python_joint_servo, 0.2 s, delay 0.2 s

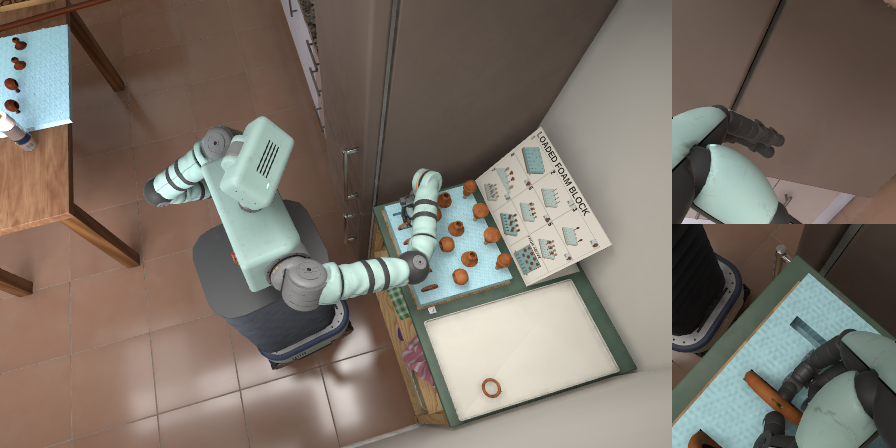R joints 71 28 -65 72 -141 118 121, 459 -104 900, -31 -63 -71, 6 74 -67, 2, tips 15 27 91, 16 46 92, 5 37 56. L joints -57 17 0 109 6 0 -6, 83 384 692, 17 29 -94, -98 8 -16, 81, tips 13 10 103, 18 -89 104, 3 -90 105. Torso joints 285. Base. Camera 22 -555 2216, 15 39 -91, 90 -43 -3
right.servo_j([1.240, 0.481, -1.138, 1.260, -2.456, 2.062, 2.106])
right.gripper.move(0.002)
right.move_thumb(0.015, 0.027, 0.091)
right.move_index(0.016, 0.046, 0.092)
right.move_middle(0.005, 0.037, 0.056)
left.servo_j([-1.000, 0.303, 0.001, 1.903, 0.101, -0.006, -0.097])
left.gripper.move(0.081)
left.move_thumb(0.013, 0.010, 0.103)
left.move_index(0.018, -0.089, 0.104)
left.move_middle(0.003, -0.090, 0.105)
torso.move(0.285)
base.move(0.000, 0.000, 0.000)

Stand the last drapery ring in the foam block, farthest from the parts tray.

right.gripper.move(0.011)
right.move_thumb(0.015, 0.021, 0.091)
right.move_index(0.015, 0.055, 0.092)
right.move_middle(0.005, 0.037, 0.060)
